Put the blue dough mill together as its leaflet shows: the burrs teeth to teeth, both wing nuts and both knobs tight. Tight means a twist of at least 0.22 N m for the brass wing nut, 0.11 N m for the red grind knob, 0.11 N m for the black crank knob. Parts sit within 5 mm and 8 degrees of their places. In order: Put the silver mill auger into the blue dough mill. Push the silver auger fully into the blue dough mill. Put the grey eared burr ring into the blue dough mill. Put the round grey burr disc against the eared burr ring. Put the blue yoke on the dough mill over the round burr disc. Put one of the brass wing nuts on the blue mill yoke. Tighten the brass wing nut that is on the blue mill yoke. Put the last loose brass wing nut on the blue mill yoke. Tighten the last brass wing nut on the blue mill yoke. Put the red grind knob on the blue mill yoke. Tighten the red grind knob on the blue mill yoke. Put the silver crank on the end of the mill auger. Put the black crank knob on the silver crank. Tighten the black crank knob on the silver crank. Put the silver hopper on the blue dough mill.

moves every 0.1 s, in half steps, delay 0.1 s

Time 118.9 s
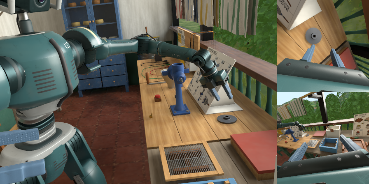C519 R455552342590515541542500409110e378600360 L587611511543590503566471430052e503545554

L513548527533480510500
L510546526530480509500
L509542522528482508500
L508534518523486507500
L506524513519490507500
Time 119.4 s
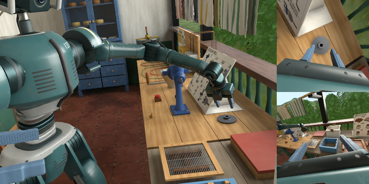C519 R455552343590515541542500409110e378600360 L590624518532588536579496439052e512552538

L502512508509494503500
hold
hold
L500500500
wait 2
L503508501
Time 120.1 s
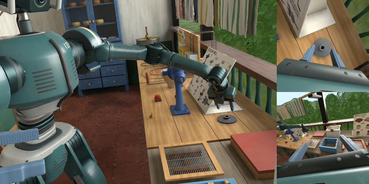C519 R455552342590515541542500409110e378600360 L590625519530587540581500441052e514553535

L505518503500502500500
L506528504
L506530506502502499500
L506532506
L506530506500502500500
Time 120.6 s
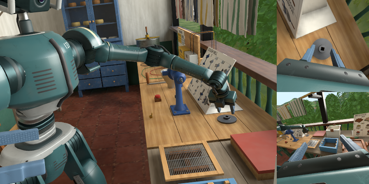C519 R455552343590515541542500409110e378600360 L592631520530586540580500440052e514556533

L506526506
L503520503
L501514502
L503508501
hold
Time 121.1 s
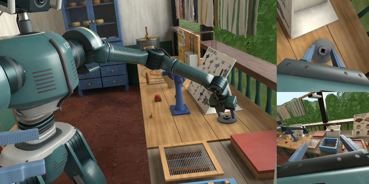C519 R455552343590515541542500409110e378600360 L592637522530587540579500439052e514558530

hold
hold
L498500501500500500466
hold
hold
hold
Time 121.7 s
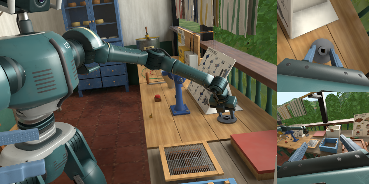C519 R455552343590515541542500409110e378600360 L593637522530587540579500439041e514559530

hold
hold
L500492500
L500480500
L502462499
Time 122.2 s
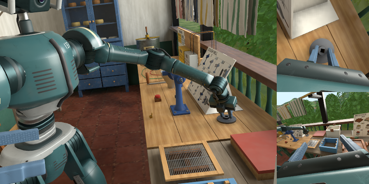C519 R455552343590515541542500409110e378600360 L592636522530587540579500439029e514558531

L500450500
L500446500
L500454500
L500468500
hold
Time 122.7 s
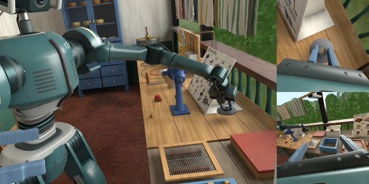C519 R455552343590515541542500409110e378600360 L593625522530587540579500439029e514554534

L500494500
hold
hold
L494486496495504497500
L489474493488508495500
L484460490480510492500
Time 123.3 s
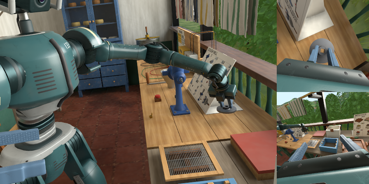C519 R455552342590515541542500409110e378600360 L592622521533588536578497437029e512552539

L481452487476514491500
L476446485474516490500
L476442483472518490500
L474440483469518489500
L474438483469518489500
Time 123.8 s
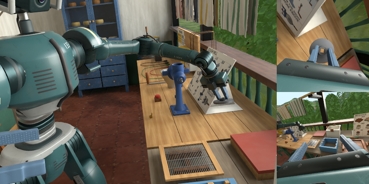C519 R455552343590515541542500409110e378600360 L586609517544590508567474431029e502545555

L474438483469518489500
L475436481469518489500
L473436481469518489500
L473436481469518489500
L472438484469518489500
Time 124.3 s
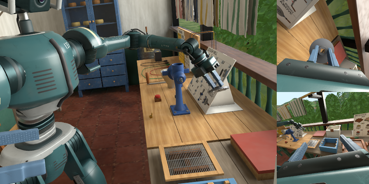C519 R455552343590515541542500409110e378600360 L580594513550584480554451431029e492539565

L474436483469518489500
L472436484469518489500
L471434482469518489500
L471434482469518489500
L472434484469518489500e464494518
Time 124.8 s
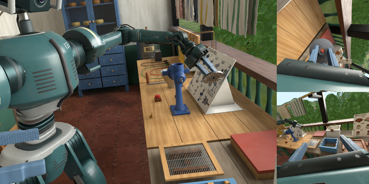C519 R455552343590515541542500409110e378600360 L573578508552569451538429441029e480533572

L470434485469518489500
L470432485469518489500
L470436486469518489500
L472440486472516490500
L477452488477512493500
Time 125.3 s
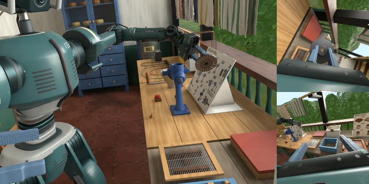C519 R455552343590515541542500409110e378600360 L565562504549548427522412458029e471532576

L482464491484510495500
L490480495491506497500
hold
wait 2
B499501501
B496505503
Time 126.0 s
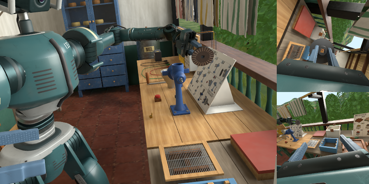C519 R455552343590515541542500409110e378600360 L562556503546539420517408465029e468533577

B491510506
B486515509
L497496505497500499500 B481519513
L499496503 B477524516
B473528518
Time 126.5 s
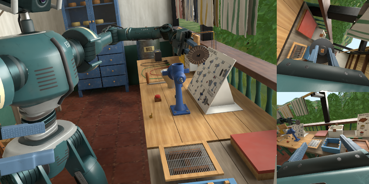C519 R456552353588515544545500410110e379600370 L558556517548539421518408466029e460533590

B470531520
B468534522
B466536524
B464537525
L498498501 B463537525
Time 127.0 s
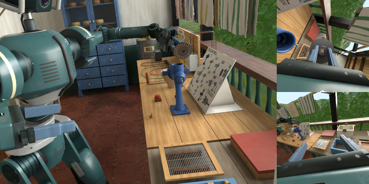C519 R457552380585515551551500414110e379600392 L547556551554538425521408468029e443533617

B464538524
B464537524
B466536524
B468533523
B470531520
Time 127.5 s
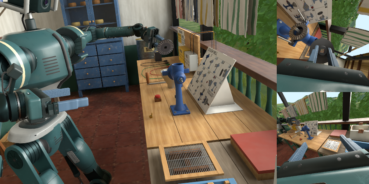C519 R456552408580515557558500419110e378600410 L532556585560538430523408469029e425533640

B473528518
B477524515
B482519513
B487514509
B491510506
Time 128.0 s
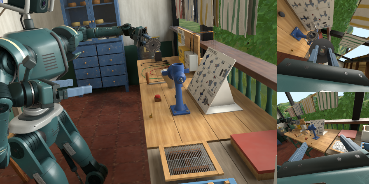C519 R454552429577515562563500422110e375600427 L518556611564538434525408471029e408533659

B496505503
hold
hold
hold
hold
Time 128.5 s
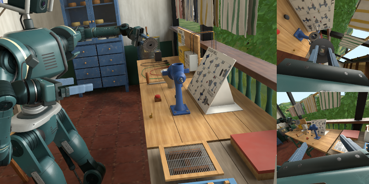C519 R454552433576515563564500423110e375600430 L516556615565538434525408471029e405533662

hold
hold
L513512494495502497500
L525526488489506493500
L542544480484510490500
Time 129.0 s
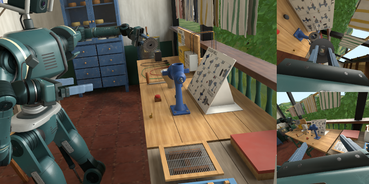C519 R454552433576515563564500423110e375600430 L516556615565537434525407472029e406534662

L551552477481512487500
L558562471481514485500
L562564470478514484500
L564566471477514482500
L562564472477514482500
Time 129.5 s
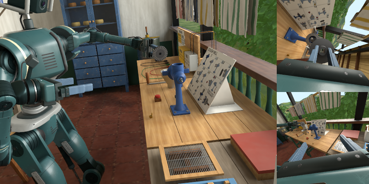C519 R454552433576515563564500423110e375600430 L530571609559519422512402485029e426537659

L555560468481512485500
L543552465484510488500
L530540463489506491500
L519532460492502494500
L509524457497500497500
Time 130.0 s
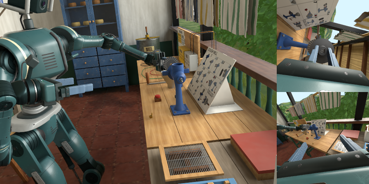C519 R454552433576515563564500423110e375600430 L542587601552500415499400500029e449548646

L502520460
L500512466499500498500
L500510475
L500504487
hold
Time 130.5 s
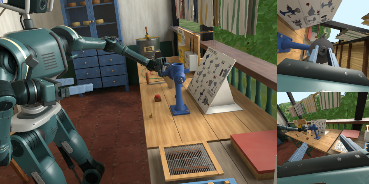C519 R454552433576515563564500423110e375600430 L543592591552498415498400501029e452552642

hold
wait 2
L501498497
L501498496
L502498493
L501496491497500499500
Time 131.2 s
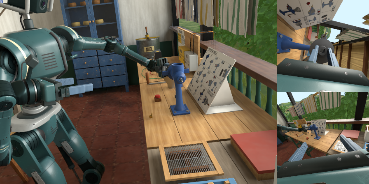C519 R454552433576515563564500423110e375600430 L544592590552498414498400501029e453552642

L501496489
L499498490
L499498490
L499498490
L499498492
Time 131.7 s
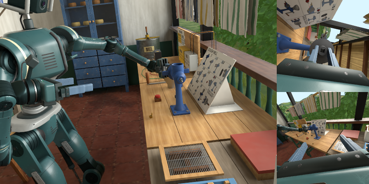C519 R454552433576515563564500423110e375600430 L544592588552497415497400502029e453552642

L500498494
hold
hold
hold
L499498496
L500498494
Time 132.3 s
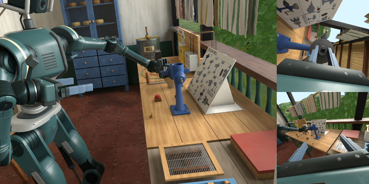C519 R454552433576515563564500423110e375600430 L544592587552497415497400502029e453552641

L499498492
L499498490
L499498490
L501498489
L499498492
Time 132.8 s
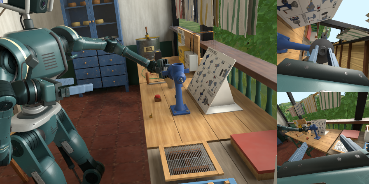C519 R454552433576515563564500423110e375600430 L544592584552497415497400502029e453552641

L499498492
hold
hold
L498500494500502500523
hold
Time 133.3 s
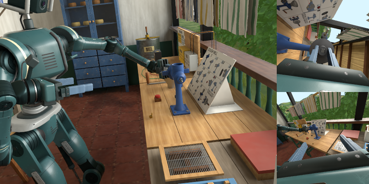C519 R454552433576515563564500423110e375600430 L544592584552497415497400501029e453552641

L499502498
hold
L500504500
L501502508
L500500519
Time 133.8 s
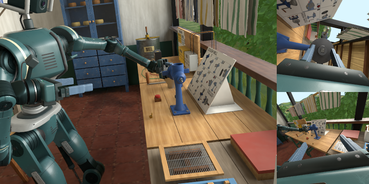C519 R454552433576515563564500423110e375600430 L544592583551497414497400502052e453552641

L500494534
L500488546
L498480553
L497478558e493484511
L498478551
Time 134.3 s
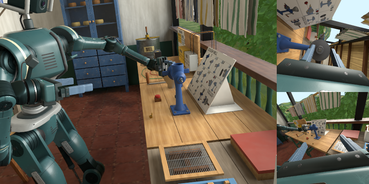C519 R454552433576515563564500423110e375600430 L544590592551497414497400502052e452551643

L500480540
L500488521
L501496508
hold
hold
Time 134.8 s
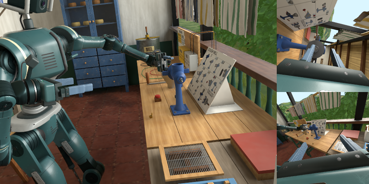C519 R454552433576515563564500423110e375600430 L543586601551497414497400502052e451549644

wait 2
Le490510503
Le485522505
Le487526504
Le486524502
Le488524502
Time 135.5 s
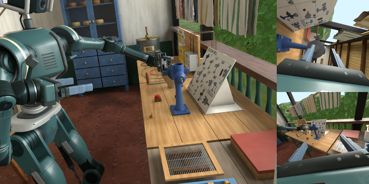C519 R454552433576515563564500423110e375600430 L543586601551497414497400502052e448554645

Le490524501
L500500500e489524499
Le489524499
Le491526497
Le492526496
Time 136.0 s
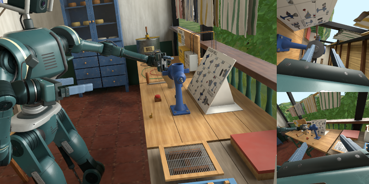C519 R454552433576515563564500423110e375600430 L543586601551497414497400502052e445560645

Le490528495
Le489530493
Le491532490
L500502500e492532488
Le494530487
